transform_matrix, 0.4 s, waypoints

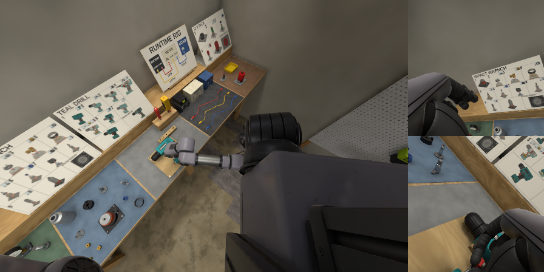R 388 -316 918, -1 0 -100, 99 -11 -1, 0, tips 15 36 108, 21 54 110, 5 45 65, -12 42 58, -27 39 52. L 621 -50 1498, 0 0 -100, -100 0 0, 96, tips 15 12 123, 26 -105 124, 5 -106 125, -16 -106 122, -40 -102 103. Base. Head -83 62. Camera 168 -63 1723, 6 -46 -89, -99 -12 0
right matrix: 0.105 0.994 -0.005 0.388 0.994 -0.105 0.001 -0.316 0.001 -0.005 -1.000 0.918; gripper: 0.000; thumb: 0.015 0.036 0.108; index: 0.021 0.054 0.110; middle: 0.005 0.045 0.065; ring: -0.012 0.042 0.058; little: -0.027 0.039 0.052
left matrix: 0.000 -1.000 0.000 0.621 -1.000 0.000 0.000 -0.050 0.000 0.000 -1.000 1.498; gripper: 0.096; thumb: 0.015 0.012 0.123; index: 0.026 -0.105 0.124; middle: 0.005 -0.106 0.125; ring: -0.016 -0.106 0.122; little: -0.040 -0.102 0.103
base: 0.000 0.000 0.000
head: -1.449 1.088

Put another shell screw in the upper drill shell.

right matrix: 0.105 0.994 -0.005 0.388 0.994 -0.105 0.001 -0.316 0.001 -0.005 -1.000 0.909; thumb: 0.016 0.040 0.106; index: 0.021 0.049 0.107; ring: -0.011 0.041 0.058; little: -0.027 0.038 0.053
